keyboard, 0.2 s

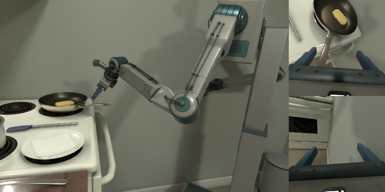R 350 412 1458, -92 39 -3, -14 -28 95, 110. L -215 295 1028, -53 71 46, 24 -40 89, 110. Camera 1363, 2 29 96, 100 -5 0

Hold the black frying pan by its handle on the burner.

L> d4 f7 s9 k9 e6 j5
